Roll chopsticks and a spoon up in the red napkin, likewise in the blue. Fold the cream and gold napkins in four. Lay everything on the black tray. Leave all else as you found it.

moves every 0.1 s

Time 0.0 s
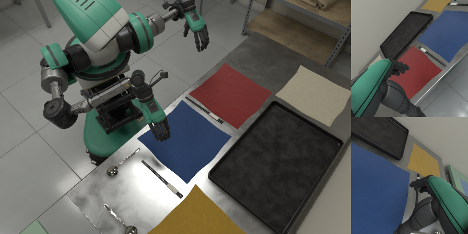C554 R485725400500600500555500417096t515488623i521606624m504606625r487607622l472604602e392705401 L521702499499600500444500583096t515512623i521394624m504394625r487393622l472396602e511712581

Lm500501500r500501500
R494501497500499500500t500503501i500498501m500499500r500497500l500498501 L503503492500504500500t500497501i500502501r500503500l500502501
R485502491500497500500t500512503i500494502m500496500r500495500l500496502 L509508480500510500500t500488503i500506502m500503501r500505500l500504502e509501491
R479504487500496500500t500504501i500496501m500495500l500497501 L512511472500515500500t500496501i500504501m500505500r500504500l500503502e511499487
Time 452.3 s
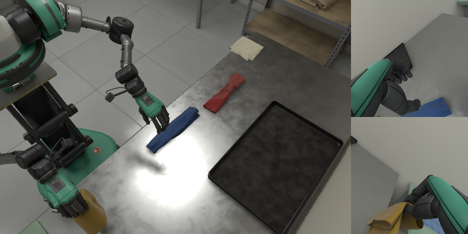C554 R429711315531591471567458439000t514538626i520551626m505552627r487547621l473548609e322712361 L481715393513599488428517567052t515486624i521420625m504420625r488419622l473417610e441685498

hold
hold
hold
hold
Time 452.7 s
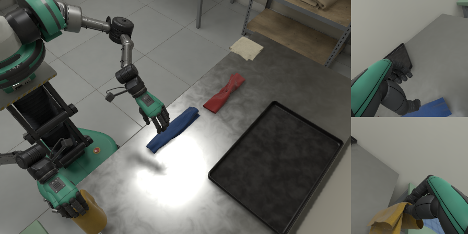C554 R429711315531591471567458439000t514538626i520551626m505552627r487547621l473548609e322712361 L481715393513599488428517567052t515486624i521420625m504420625r488419622l473417610e441685498

hold
hold
hold
hold
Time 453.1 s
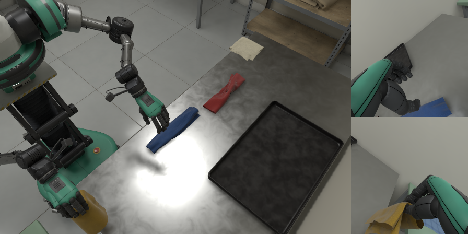C554 R429711315531591471567458439000t514538626i520551626m505552627r487547621l473548609e322712361 L481715393513599488428517567052t515486624i521420625m504420625r488419622l473417610e441685498

hold
hold
hold
hold
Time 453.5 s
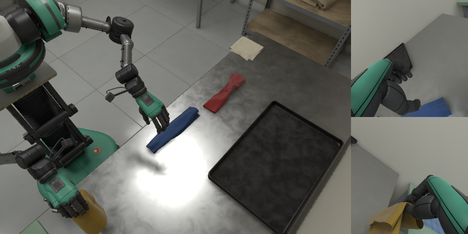C554 R429711315531591471567458439000t514538626i520551626m505552627r487547621l473548609e322712361 L481715393513599488428517567052t515486624i521420625m504420625r488419622l473417610e441685498

hold
hold
hold
L500499500
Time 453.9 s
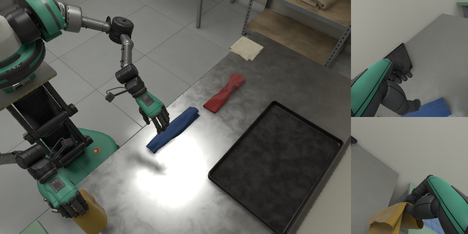C554 R429711315531591471567458439000t514538626i520551626m505552627r487547621l473548609e322712361 L481715393513599488428517567052t515486624i521420625m504420625r488419622l473417610e441685498

R500499500e501502496 Le502502500
Re503505495 Le503505499
R500499500e505509495 L500499500e504508499
Re506511495 L500497500e504509499
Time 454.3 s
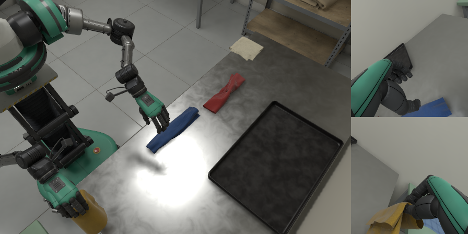C554 R429711315531591471567458439000t514538626i520551626m505552627r487547621l473548609e323715360 L481714393513599488428517567052t515486624i521420625m504420625r488419622l473417610e442687498

Re507513494 Le505512498
R500497501e508515493 Le506513498
Re510516493 Le507515497
Re511517492 Le507516496
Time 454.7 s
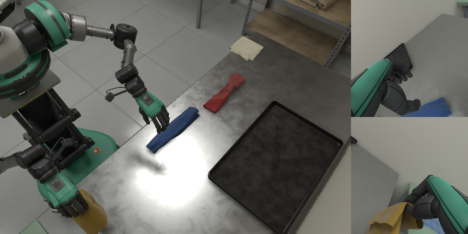C554 R429711315531591471567458439000t514538626i520551626m505552627r487547621l473548609e326721357 L481714393512599488427517567052t515486624i521420625m504420625r488419622l473417610e445693497

R500499500e511517492 Le507516496
Re511516491 L500498501e507516496
Re511515492 L500499501e507516496
R499499500e511514493 Le507514495
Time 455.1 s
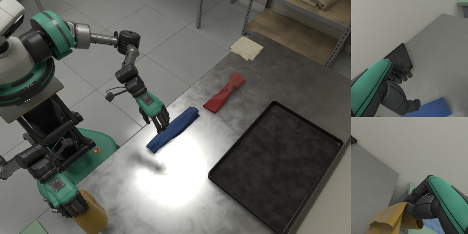C554 R430711315531591471567458439000t514538626i520551626m505552627r487547621l473548609e330728353 L481714393512599488427517567052t515486624i521420625m504420625r488419622l473417610e448700495

R500500500e509512493 L500500500e506512495
Re508509494 Le505510496
Re506507496 L499500500e503508497
R499500500 L499501501e502505498
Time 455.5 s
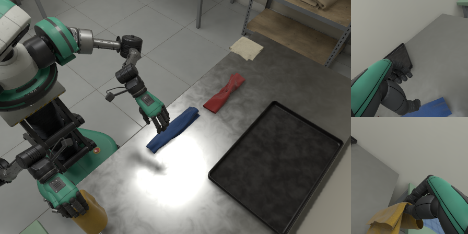C554 R430711315531590471566457439000t514538626i520551626m505552627r487547621l473548609e334733351 L481714393512598488427517567052t515486624i521420625m504420625r488419622l473417610e450705493

hold
L500500500
hold
L500501500
hold
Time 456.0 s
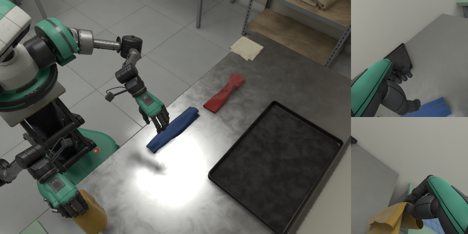C554 R429711315531590471567457439000t514538626i520551626m505552627r487547621l473548609e334733351 L481714393512598488427517567052t515486624i521420625m504420625r488419622l473417610e450705493

hold
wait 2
B502504500
B505510500
R502500501 B509517500
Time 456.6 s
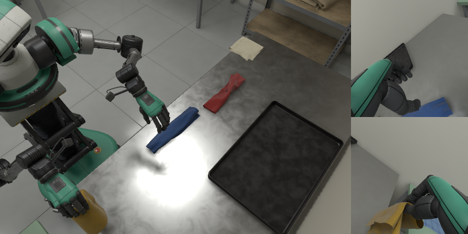C554 R430711315532590471566457439000t514538626i520551626m505552627r487547621l473548609e336733352 L483714393513598488427517567052t515486624i521420625m504420625r488419622l473417610e452705494

L503502501500500500500 B513524500
B516531500
B519537500
B522542500
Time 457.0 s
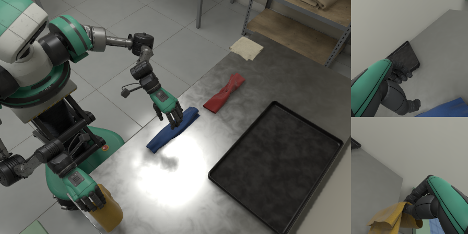C554 R445711320531591471566457439000t514538626i520551626m505552627r487547621l473548609e349733356 L497714398513598488427517567052t515486624i521420625m504420625r488419622l473417610e465705499

B525546500
B527550500
B528555500
B530558500
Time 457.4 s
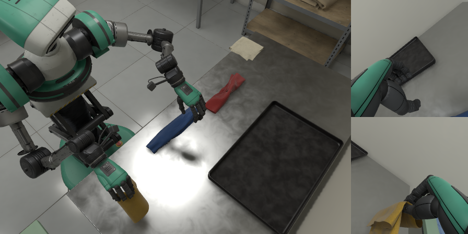C554 R464711327531591471567457439000t514538626i520551626m505552627r487547621l473548609e372733365 L516714405513598488427517567052t515486624i521420625m504420625r488419622l473417610e488705507

L501500502 B532561500
B533562501
B533564500
B533564500
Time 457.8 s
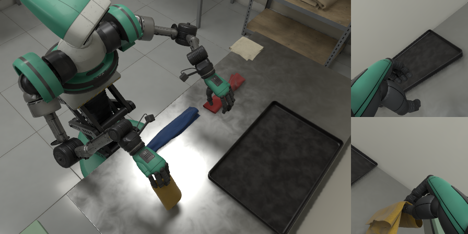C554 R497711339531591471567458439000t514538626i520551626m505552627r487547621l473548609e401733375 L549715418513598488427517567052t515486624i521420625m504420625r488419622l473417610e517705518

B533563500
B532561501
B532560500
B530558500
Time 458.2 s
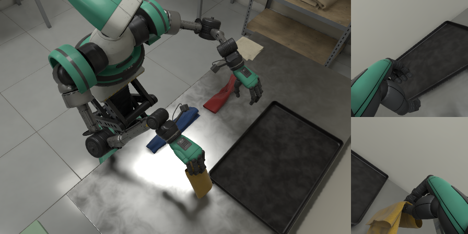C554 R525711350531591471567458439000t514538626i520551626m505552627r487547621l473548609e430733386 L577715428513598488427517566052t515486624i521420625m504420625r488419622l473417610e545705528

B528554500
B526549500
B524545500
R498500499 B521540500
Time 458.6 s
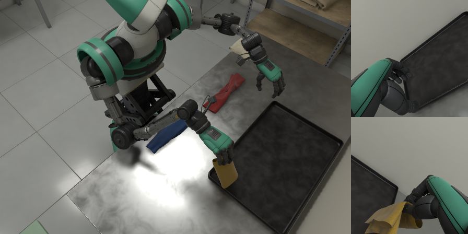C554 R546711358531591471567458439000t514538626i520551626m505552627r487547621l473548609e453733394 L598715436512598488427517566052t515486624i521420625m504420625r488419622l473417610e569705537

B518534500
B515528500
B511522500
B508516500
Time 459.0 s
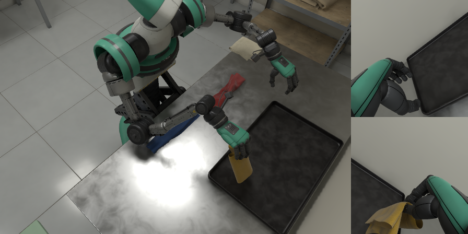C554 R562711364531591471567458439000t514538626i520551626m505552627r487547621l473548609e466733399 L614715442512599488427517567052t515486624i521420625m504420625r488419622l473417610e582705542

B504509500
hold
hold
hold
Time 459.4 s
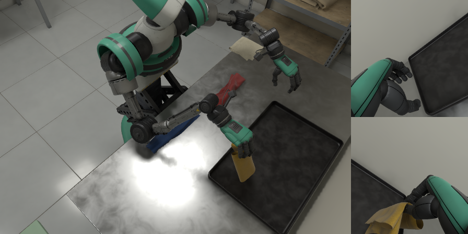C554 R564711365531591471567458439000t514538626i520551626m505552627r487547621l473548609e469733400 L616715443513598488427517567052t515486624i521420625m504420625r488419622l473417610e584705543

hold
hold
hold
hold
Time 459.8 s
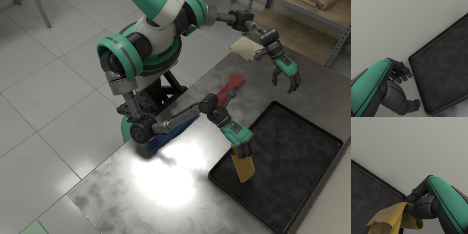C554 R564711365531591471567458439000t514538626i520551626m505552627r487547621l473548609e469733400 L616715443513598488427517566052t515486624i521420625m504420625r488419622l473417610e584705543

hold
hold
hold
hold
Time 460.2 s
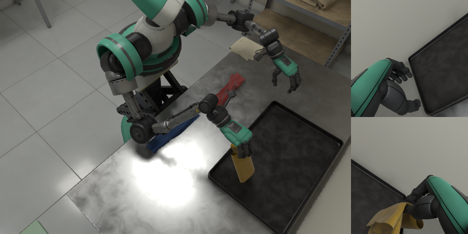C554 R564711364531591471567458439000t514538626i520551626m505552627r487547621l473548609e469733400 L616715443513598488427517567052t515486624i521420625m504420625r488419622l473417610e584705543

hold
hold
hold
hold
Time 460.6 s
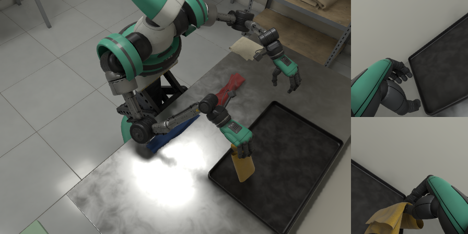C554 R564711364531591471567458439000t514538626i520551626m505552627r487547621l473548609e469733400 L616715443513598488427517567052t515486624i521420625m504420625r488419622l473417610e584705543

hold
hold
hold
hold
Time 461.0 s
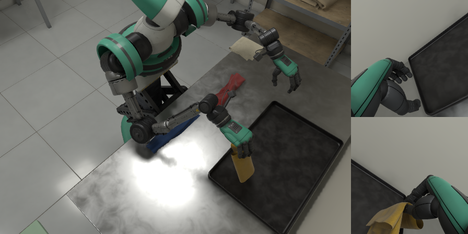C554 R564711364531591471567458439000t514538626i520551626m505552627r487547621l473548609e469733400 L616715443513598488427517567052t515486624i521420625m504420625r488419622l473417610e584705543

hold
hold
hold
hold
